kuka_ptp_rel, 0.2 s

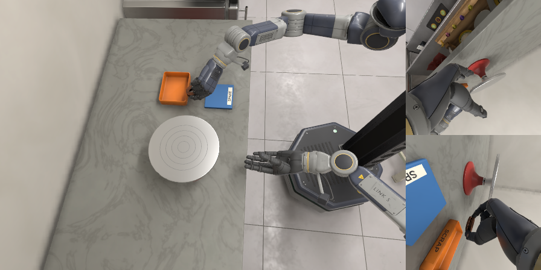R joints 41 72 -61 72 70 -50 -73, 717 -219 942, 76 -21 -62, 27 96 0, 23, tips 16 21 124, 15 72 125, 6 45 62, -10 42 56, -22 42 51. L joints 52 93 -98 117 21 -43 -99, 580 107 996, 89 -35 28, -25 12 96, 96, tips 15 12 123, 21 -101 126, 4 -106 125, -12 -106 122, -28 -101 104. Torso joints 454. Base. Camera 721 321 1757, 0 -40 -92, -98 19 -8

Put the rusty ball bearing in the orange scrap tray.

R: PTP_REL {A1 -2.79, A2 2.31, A3 2.44, A4 -9.80, A5 2.92, A6 0.19, A7 -4.45}
R: GRIP(7.1)
L: PTP_REL {A1 1.28, A2 0.29, A3 0.16, A4 1.65, A5 0.05, A6 -0.34, A7 0.14}
